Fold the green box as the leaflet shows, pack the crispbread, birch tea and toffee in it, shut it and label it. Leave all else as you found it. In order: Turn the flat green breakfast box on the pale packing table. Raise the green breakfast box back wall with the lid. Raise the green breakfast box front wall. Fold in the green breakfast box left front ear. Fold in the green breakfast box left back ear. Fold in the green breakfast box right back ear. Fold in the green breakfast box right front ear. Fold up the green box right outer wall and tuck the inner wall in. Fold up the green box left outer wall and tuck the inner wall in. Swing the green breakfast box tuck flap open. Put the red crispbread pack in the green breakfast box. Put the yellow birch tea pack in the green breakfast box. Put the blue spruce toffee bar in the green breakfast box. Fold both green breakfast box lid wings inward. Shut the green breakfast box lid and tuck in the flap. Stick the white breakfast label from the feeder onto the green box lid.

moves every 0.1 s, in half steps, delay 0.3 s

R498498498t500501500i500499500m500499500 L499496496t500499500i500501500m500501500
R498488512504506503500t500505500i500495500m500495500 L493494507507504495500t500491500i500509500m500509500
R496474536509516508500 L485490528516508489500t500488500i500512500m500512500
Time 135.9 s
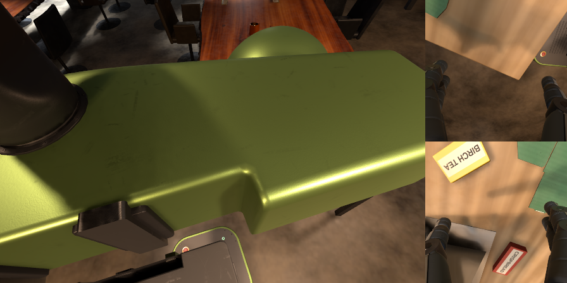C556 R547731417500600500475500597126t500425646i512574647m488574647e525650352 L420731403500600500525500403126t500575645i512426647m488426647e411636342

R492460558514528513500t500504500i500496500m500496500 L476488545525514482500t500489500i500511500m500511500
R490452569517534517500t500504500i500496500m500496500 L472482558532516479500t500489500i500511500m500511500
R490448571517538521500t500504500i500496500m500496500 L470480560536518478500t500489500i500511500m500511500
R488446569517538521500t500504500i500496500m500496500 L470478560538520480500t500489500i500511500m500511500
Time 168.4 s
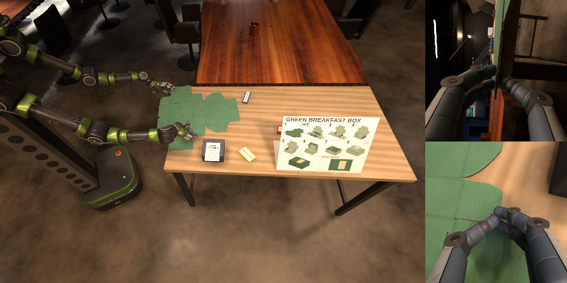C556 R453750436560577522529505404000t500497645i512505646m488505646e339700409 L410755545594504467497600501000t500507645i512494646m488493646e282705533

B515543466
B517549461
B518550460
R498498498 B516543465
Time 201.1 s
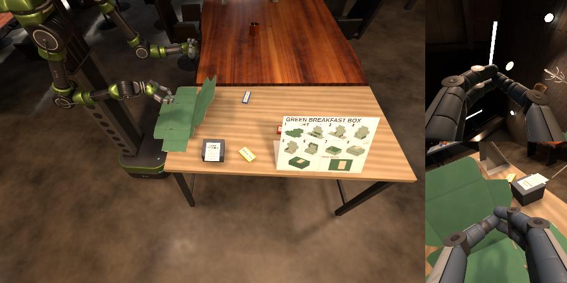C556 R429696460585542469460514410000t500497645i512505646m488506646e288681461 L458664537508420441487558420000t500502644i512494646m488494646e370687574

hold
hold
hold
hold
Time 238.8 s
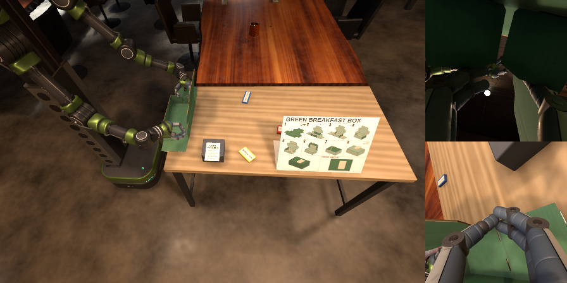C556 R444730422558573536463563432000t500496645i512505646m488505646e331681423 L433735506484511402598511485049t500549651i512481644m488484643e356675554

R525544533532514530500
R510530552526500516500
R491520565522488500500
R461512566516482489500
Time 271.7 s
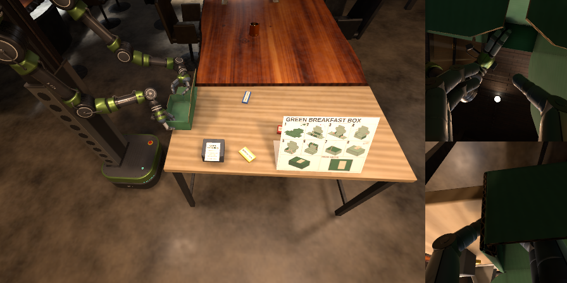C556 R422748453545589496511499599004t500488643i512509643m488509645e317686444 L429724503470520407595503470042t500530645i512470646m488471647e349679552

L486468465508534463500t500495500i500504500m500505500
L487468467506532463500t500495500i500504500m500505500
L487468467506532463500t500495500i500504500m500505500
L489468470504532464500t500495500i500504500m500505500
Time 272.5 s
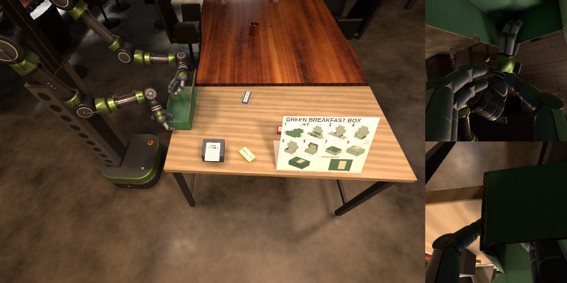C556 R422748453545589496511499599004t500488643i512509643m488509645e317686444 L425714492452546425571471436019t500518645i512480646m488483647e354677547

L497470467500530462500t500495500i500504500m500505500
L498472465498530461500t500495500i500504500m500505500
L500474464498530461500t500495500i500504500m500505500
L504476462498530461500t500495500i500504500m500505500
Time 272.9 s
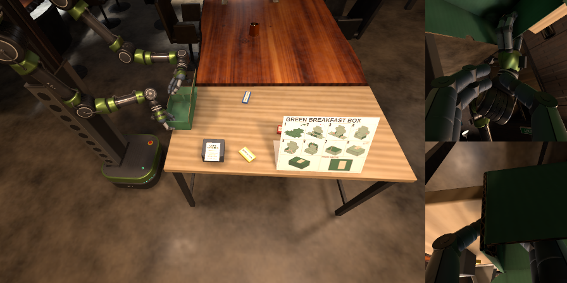C556 R422748453545589496511499599004t500488643i512508643m488509645e317686444 L424709487451557435550457425008t500512645i512485646m488489647e357675544

L505478460498530461500t500497500i500505500
L505480456499528459500i500505500
L506482454499528459500i500505500
L508486453499528459500t500499500i500501500
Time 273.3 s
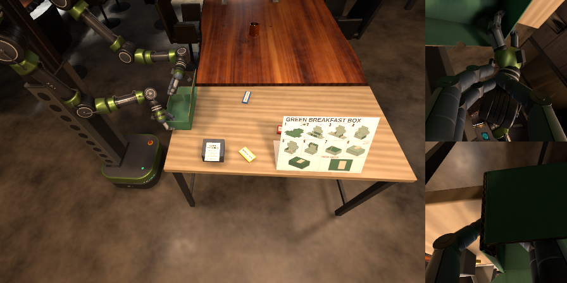C556 R422748453545589496511499599004t500488643i512508643m488509645e317686444 L424706482454567442529449419000t500507645i512489646m488494647e359673541

L509490449499528459500t500493497i500504498m500506497
L509494447501526460500t500487493i500508496m500511495
L509498445501526458500t500481489i500513493m500516492
Ri500484490 L511502445503526458500t500485491i500511494m500514493
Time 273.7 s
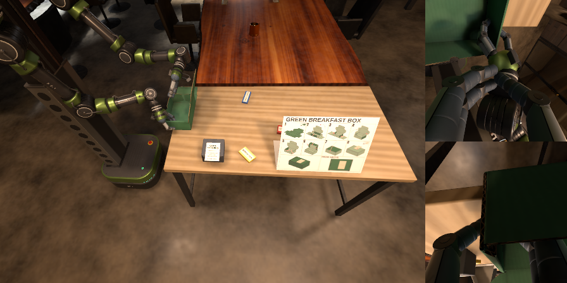C556 R422748453545589496511499599004t500488643i512508643m488509645e317686444 L426703474462577448502445417000t500506646i512494647m488495647e362671536

L512508443503526458500t500492496i500505498m500508497
L511514445505524458500t500499500i500500501m500503499
L511518445507524457500t500501501i500498501m500501500
L511526449509522457500t500501500m500501499
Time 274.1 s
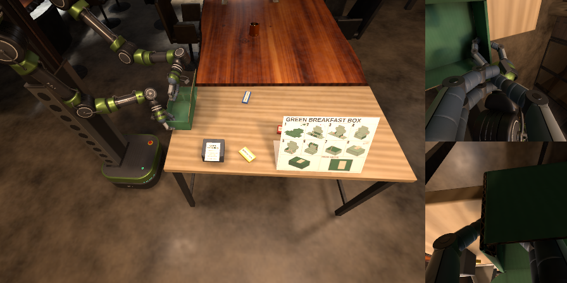C556 R422748453545589496511499599004t500488643i512508642m488509645e317686445 L428703464475586455473449418000t500501643i512496645m488497646e365668530

L510534453513522458500i500499500
L509540459515522458500m500501499
L510548465517522458500i500501500
L509552471517522460500
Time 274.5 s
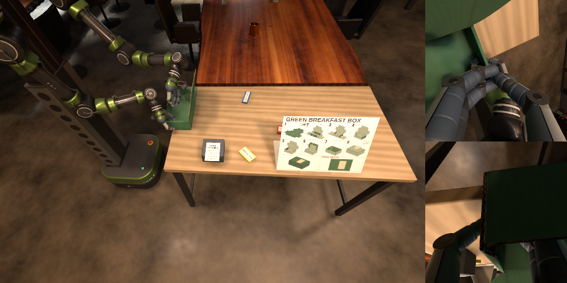C556 R422748453545589496511499599004t500488643i512508642m488509645e317686445 L431707455492592461450462422000t500504645i512494646m488496646e365666524

L507558481519524461500
L506562489520524463500
L505562495522524465500
L505558497522522467500
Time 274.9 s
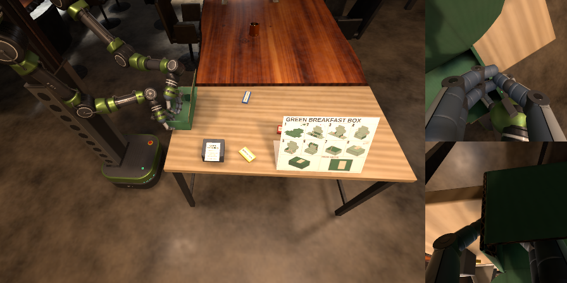C556 R422748453545589496511499599004t500488643i512508642m488509645e317686445 L433714450507595469435481426000t500504644i512494646m488496646e363666520

L502540498
L500520500508508487500
hold
hold
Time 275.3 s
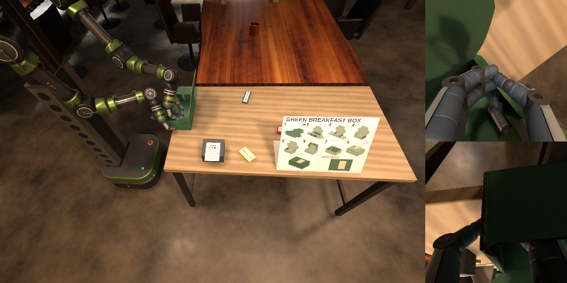C556 R422748453545589496511499599004t500488643i512508642m488509645e317686444 L435726449525595479423506436000t500504644i512495646m488496646e360667517

hold
hold
Rt500513496i500483490m500488496
hold
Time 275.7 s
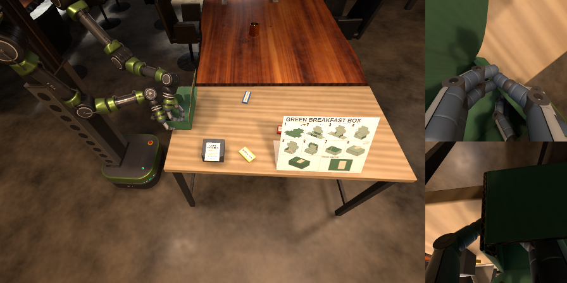C556 R422748453545589496511499599004t500488644i512508642m488509645e317686444 L435727449528594481422510438000t500504644i512495646m488496646e360667516

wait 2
L501512504500498500500
L503524507
L503532507
L499530506
R496508499500500502500 L494530509
L490538511
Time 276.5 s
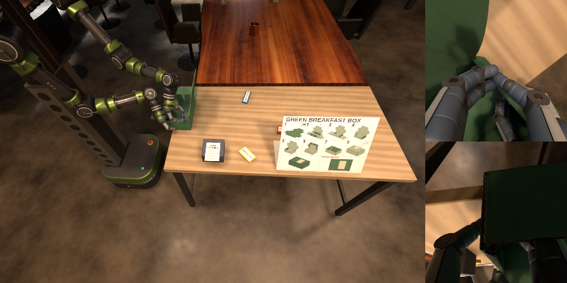C556 R422748453545589496511499599004t500488644i512508642m488509645e317686445 L435730449528594481423510438000t500504644i512495646m488496646e360667517

L487546514
L486548514
Rt500514493i500484490m500489495 L486548512t500496498i500503499m500503501
Lt500488493i500510495m500510498
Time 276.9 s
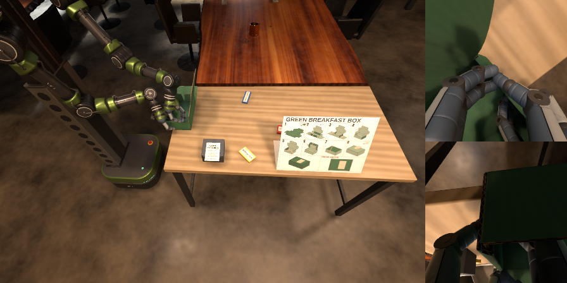C556 R421748453545589496511499599004t500487644i512508642m488508646e318685445 L436732450529594481423511437000t500504644i512495646m488497644e361667517

Rt500516493i500482489m500486494 Lt500480488i500516492m500517494
hold
Lm500518494
Lt500483491m500519493
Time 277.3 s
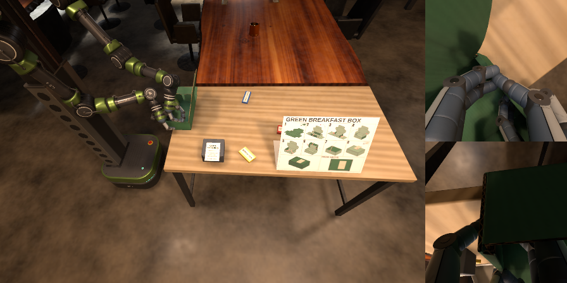C556 R421748453545589496511499599004t500488644i512508642m488509646e318685445 L436732451530593480423511437000t500503643i512498645m488495643e360667518

L489540506
hold
L489530504
L494510499i500511494
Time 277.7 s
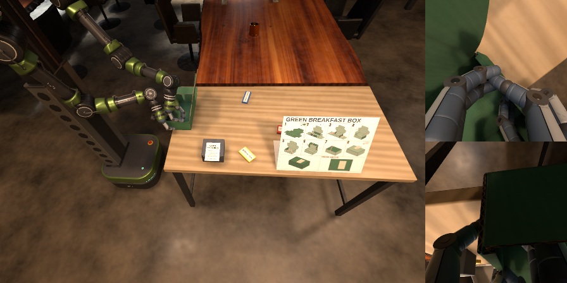C556 R421748453545589495511499599004t500488644i512508642m488509646e318685445 L436733451530593480423512437000t500498641i512498645m488496644e360668518

L497498495
L499486492
L502474490i500512494
R496504501500500500500 L504464488
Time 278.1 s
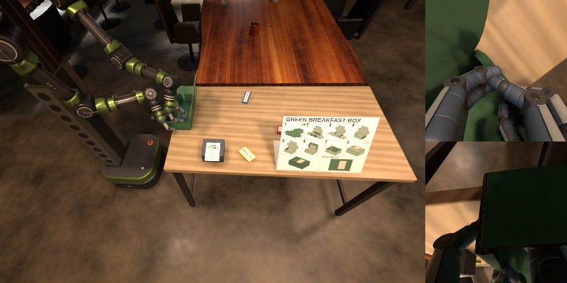C556 R421748453545589496511499599004t500488644i512508642m488509646e318686445 L435734451529594481423511437000t500495640i512498644m488498645e359668518

L504468490
L501482496t500488492i500511494m500514492
Lm500514493
R496504499 Lt500487492
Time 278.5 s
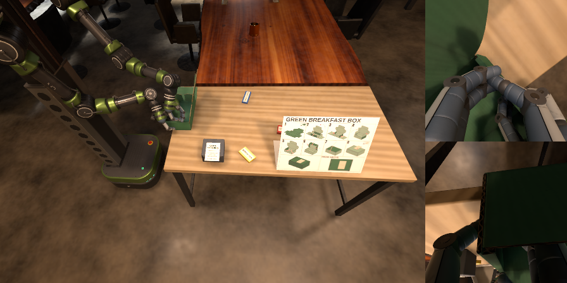C556 R421748453545589495511499599004t500487644i512508642m488508646e317686445 L436729449528594481423511438000t500496641i512498644m488499645e360667517

Li500512493m500515492
Lt500488492i500511494m500514492
Lt500494496i500506497m500509496
Lt500499499i500501499m500504498
L498504502t500505502i500496502m500499501
L500516502t500506502i500495502m500498501
L500526502m500498501
L497530504t500505502i500496501
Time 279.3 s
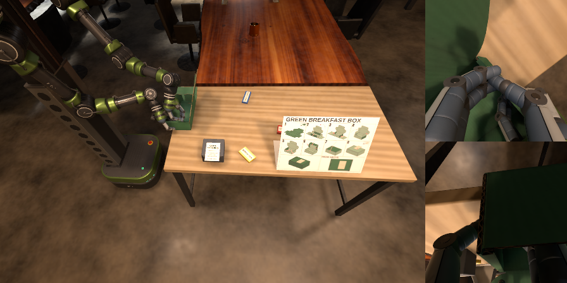C556 R422748453545589495511499599004t500487644i512508642m488508646e317686445 L436728449528594481423510438000t500498641i512498644m488499645e361666516

L495528507t500505502i500495501m500498501
L490532511t500505502
L487540514t500506502
L485548518i500495502m500496503
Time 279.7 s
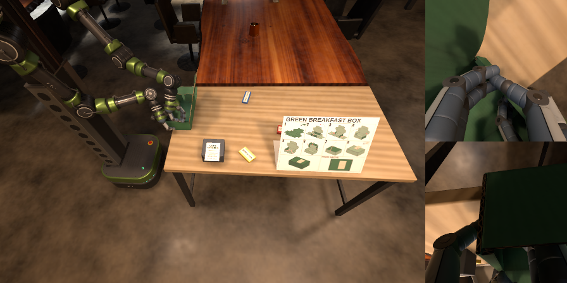C556 R421748453545589495511500599004t500487644i512508642m488508646e318686445 L436731449528594481423511437000t500500641i512496645m488499645e361666516

L483552517t500506502
L483550517t500506502m500494505
hold
Lt500505502i500500499m500492506
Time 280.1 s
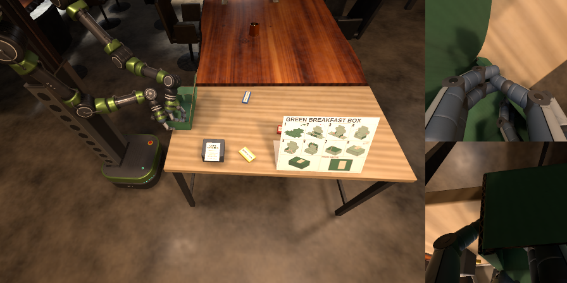C556 R421748453545589495511500599004t500488644i512508642m488509646e318685445 L437732450530593480423511437000t500501641i512494646m488500642e361666517

Lt500505502i500501500
Lt500506502i500501500m500491507
Rt500512496i500485492m500488495 Li500501500
Rt500505498i500494497m500495498 Lt500506502i500501499m500490507
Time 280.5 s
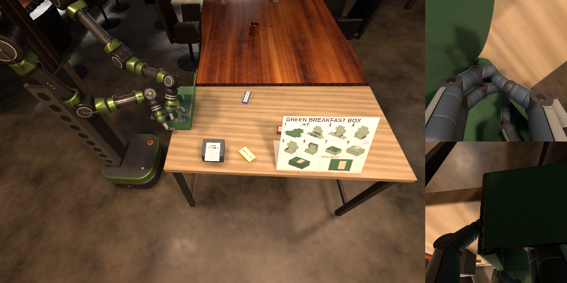C556 R421748453545589495511500599004t500488644i512508642m488509646e318685445 L437732451530593480423511437000t500503641i512491646m488502641e361666517

Rt500499500i500501500m500501500 Li500501499
Rt500498500i500502500m500502500 Li500501500
Rt500497500i500503500m500503500 Li500501500
Rt500496500i500503500m500503500
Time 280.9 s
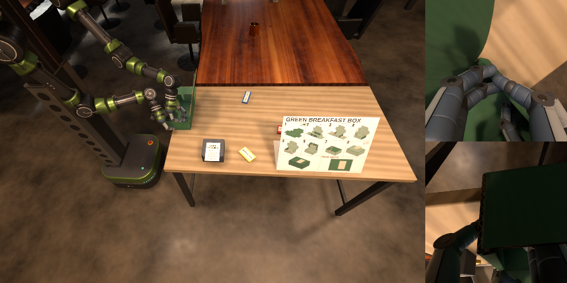C556 R421748453545589495511500599005t500487644i512509642m488509646e318686445 L437732451530593480423511437000t500504640i512493646m488502640e361666517

Rt500490501i500513503m500514500
Ri500513503 Li500501500
Rt500493501i500509503m500509500
Ri500504502
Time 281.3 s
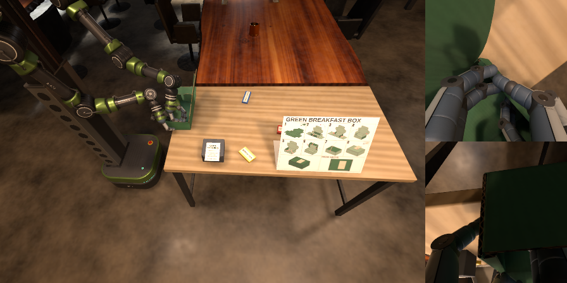C556 R421749453545589495511499599013t500483644i512513643m488513646e318686445 L437733451529593480423511437000t500504640i512493646m488502639e361666517

Ri500502501m500501500
Lt500505503
hold
hold
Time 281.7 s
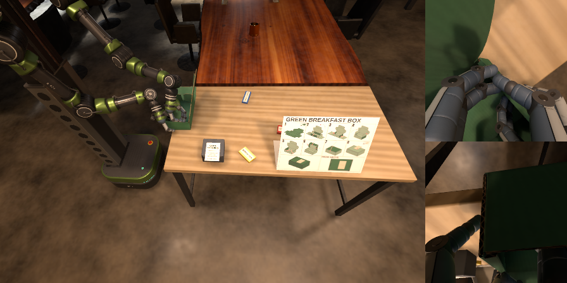C556 R421749453545589496511499599033t500475645i512525646m488525647e318686445 L437732451529593480423511437000t500504640i512494646m488502639e361666517

hold
hold
R498498500
hold
hold
R500500502
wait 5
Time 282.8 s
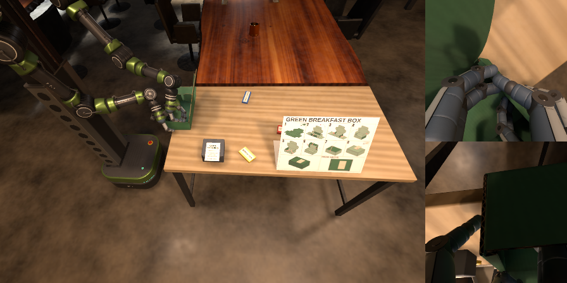C556 R421749453545589496511499599033t500475645i512525646m488525647e317686445 L437732451529593480423511437000t500504640i512494646m488502639e361666517

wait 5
Lm500490507
hold
hold
R500500500
Lt500505503m500490508
hold
hold
hold
Rt500503500i500497500m500497500 L485528506
Rt500505500i500495500m500495500 L488512500t500507503i500499500m500487508
Rm500495500 L493494493t500513503i500495500m500483508
Rt500505500i500495500m500495500 L498476488t500516503i500492500m500480507
Rt500504500i500495500m500495500 L502448490498500502500t500512502m500482506
Rt500504500i500495500m500495500 L499422494491500503500t500504501i500495501m500492502
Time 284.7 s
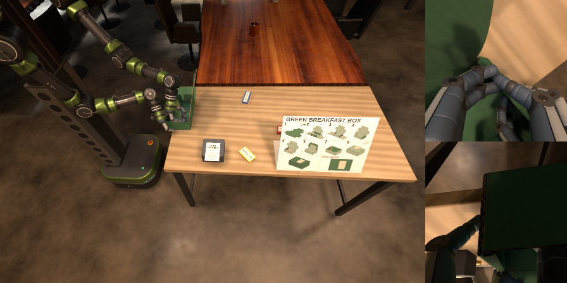C556 R421749453545589496511499599027t500478645i512521646m488522647e317686445 L436733451528594481423511437000t500506641i512494646m488499641e361666517

Rt500505500i500495500m500495500 L490408500480500509500t500500501m500499501
Ri500495500m500495500 L483406505471500515500t500498501m500502500
Rt500505500i500495500m500495500 L478408511462500520500
R500500500t500505500i500495500m500495500 L475414514460500522500t500498500m500502499
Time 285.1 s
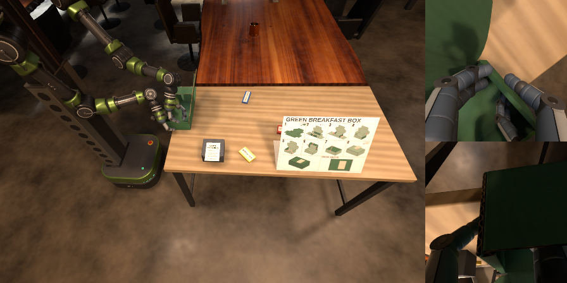C556 R421749453545589496511499599017t500482645i512517647m488517647e317686444 L437726449527594480423509437019t500520644i512487646m488481647e361666517

Rt500499500i500495500m500499500 L476426524458498521500t500498500
R500500500500498500500t500502499i500499499m500498499 L478440537458496521500m500502500
R500500500t500503499i500499499m500497499 L482462560460492524500
Rt500505499i500499499m500497499 L490480582463486526500t500499500
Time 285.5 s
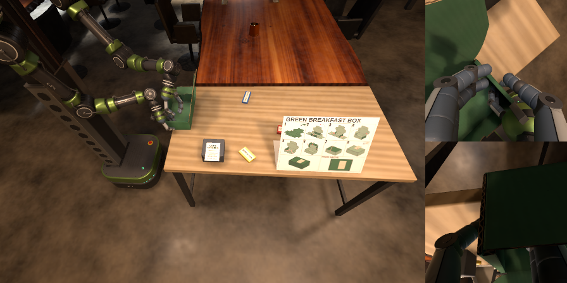C556 R421749453545589496511499599007t500487646i512511647m488512647e317686444 L433709450517590459423486438017t500518645i512486647m488483647e360670523

R500498500 L499502605469482527500
Ri500498499 L506518621473478528500t500499500m500501500
L509528629477478527500
R500498500 L508532631482476525500
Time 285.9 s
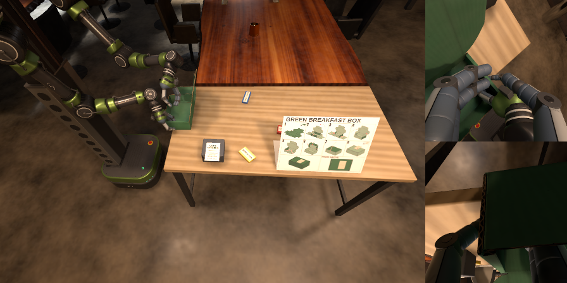C556 R421749453545589496511499599007t500487645i512511647m488511647e317686444 L430702458509581442429465439015t500517645i512485647m488484647e357673530

R500498500498498500500 L506536633486476526500
L504536633486474524500
L503540630486474526500
R500498500 L501542628486470526500
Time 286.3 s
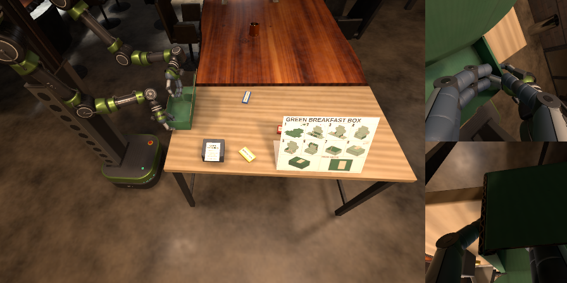C556 R421749453545589496510499599007t500488646i512511646m488511647e317686444 L432706478504573432444446438013t500516645i512485647m488485647e354677541

L500544622486468526500
L500546611486464524500
L503548594488462524500
L504552576490462525500
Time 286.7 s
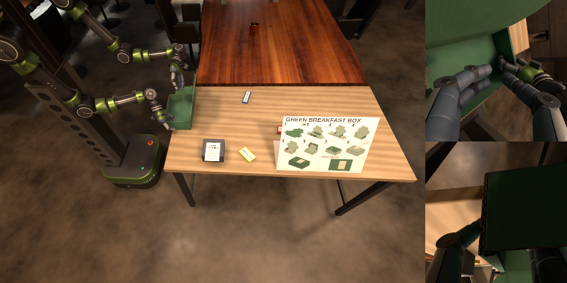C556 R422748453545589496510500600007t500488646i512511646m488511647e317686444 L433712501505568426463433436013t500516645i512485647m488485647e350679550

L507554556492460523500
L511558540494460521500
L511564528496458522500
L513568518498458522500
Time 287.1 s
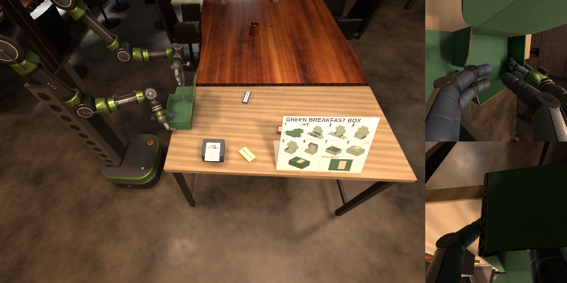C556 R422748453545589496510500600007t500488646i512511646m488511647e318686444 L434720518511563423487424436013t500516645i512485647m488485647e347680555

L512572512502458523500
L513574506504458523500
L512574504504460523500
L510568504505464521500
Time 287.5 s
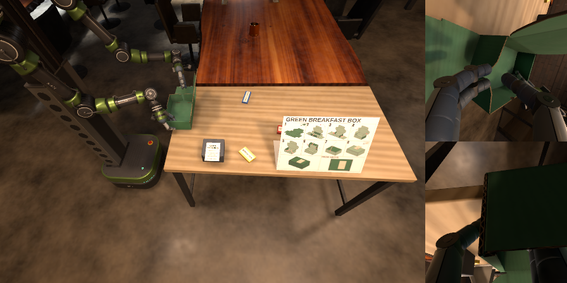C556 R422748453545589496510500600007t500488646i512511646m488511647e318686445 L436731524521562425513422439013t500516645i512485647m488485647e343681556

L506546503504474513500
hold
hold
hold
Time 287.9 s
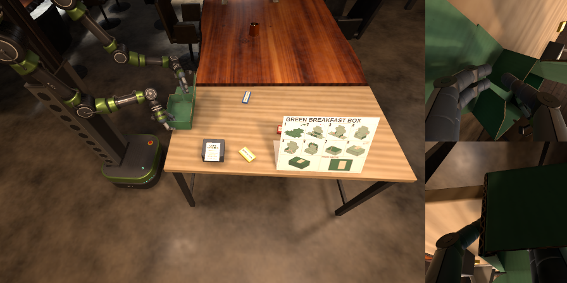C556 R422748453545589496510500600007t500488646i512511646m488511647e318686445 L439745525529568433539427444013t500516645i512485647m488485647e339683555

L500498498500500500500
hold
hold
L498498500
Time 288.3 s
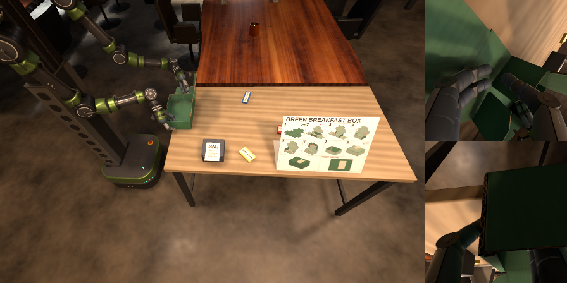C556 R422748453545589496510500600007t500488646i512511646m488511647e318686445 L439746525531569434542428445013t500516645i512485647m488485647e338683554

hold
hold
R496498497 L496498499
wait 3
Rt500502499i500498500
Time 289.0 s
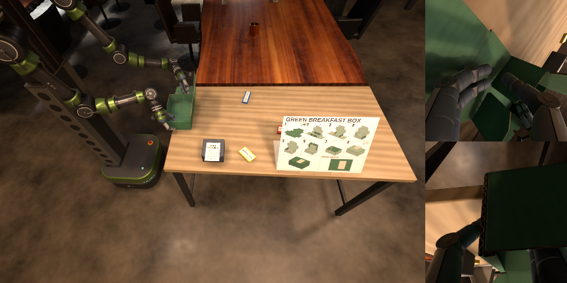C556 R422748453545589496510500600007t500488646i512511646m488511647e317686444 L439746525531569434542428445013t500516645i512485647m488485647e338683554

Rt500501500i500499500m500499500
Rt500499500i500501500m500501500 L498496500
Rt500498500i500502500m500502500
Rt500497500i500504500m500504500
R498492500t500496500i500505500m500505500
R496466499t500489500i500512500m500511500
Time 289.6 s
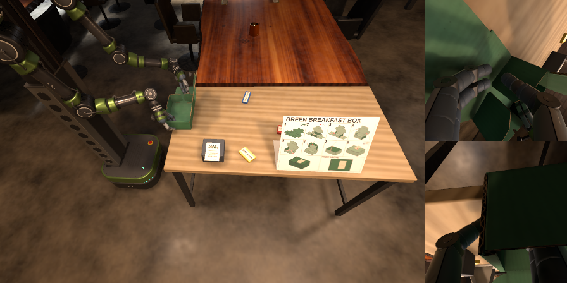C556 R422748453545589496510500600008t500487646i512512647m488512647e317686444 L439746525531569434542428445013t500516645i512485647m488485647e338683554

R494434499t500489500 L498498500
R488406500
R482394501502500498500 L498498502
R485404506507508495500
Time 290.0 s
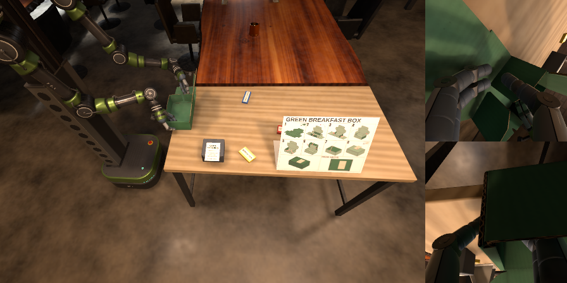C556 R422745453545589496510500600024t500479646i512520647m488520647e317686444 L439746525531569434542428445013t500516645i512485647m488485647e338683554

R494420511515516492500 L498498502498500498500
R508448515522526489500
R515470517527532486500
R521486518529534485500
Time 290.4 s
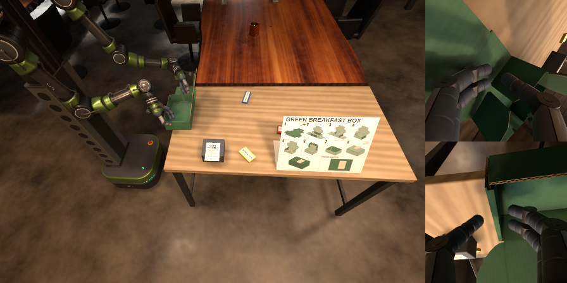C556 R420731453546589496510499599034t500473646i512525647m488524647e314686443 L439746526531569434542428445013t500516645i512485647m488485647e338683555

R521490518531536485500
R519492517531536487500
R518494515533536487500
R516496515532534489500 L498496502
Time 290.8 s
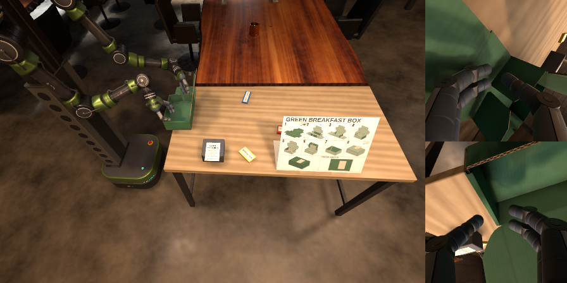C556 R422724456552585501526484595035t500473646i512525647m488525647e317686444 L439746526532568434542427446013t500516645i512485647m488485647e338683555

R516498513532534489500
R516500513532536491500
R514504513534536491500
R512506514534536493500 L498498500498498500500
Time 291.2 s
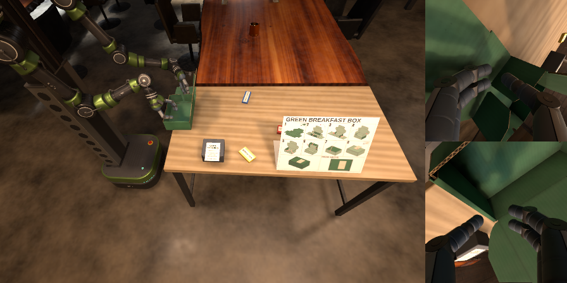C556 R426723459559581504543464583035t500473646i512525647m488525647e319685445 L439746526532568434542427446013t500516645i512485647m488485647e338683555

R510506514533534495500
R510506514535534498500
R508508513535534498500 L498498502
R506512513535534500500
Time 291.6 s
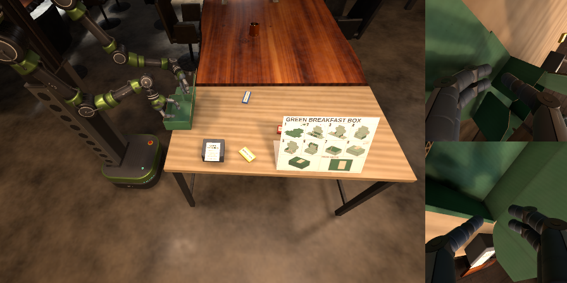C556 R428724461564577506556448564035t500473646i512525647m488525647e321685444 L439746526532568434542427446013t500516645i512485647m488485647e338683555

R506514513534534502500
R504514513534534504500
R504514513534536506500 L498498500500500498500
R502516514533536508500
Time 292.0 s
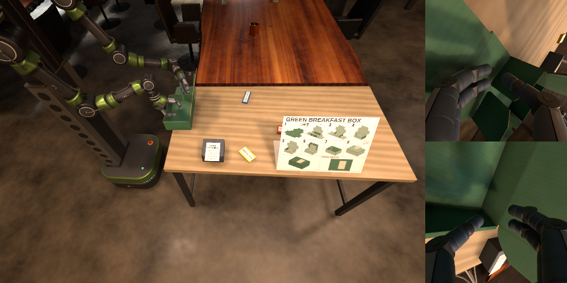C556 R430725464567574508567435537035t500473646i512525647m488525647e322685444 L439746526532567433542427447013t500516645i512485647m488485647e338683555

R502516514533534508500
R502516514533534510500 L498496500
R502516514533534512500
R502514514532536514500
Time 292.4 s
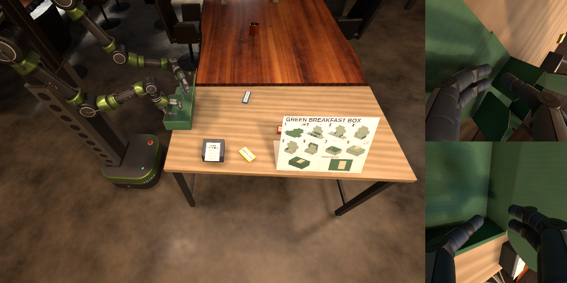C556 R431728467566575509574433509035t500473646i512525647m488525647e324684444 L439746526533567433542427446013t500516645i512485647m488485647e338683555

R500516514532536514500
R500516514530536515500
R500518514530534515500
R500516514530534517500
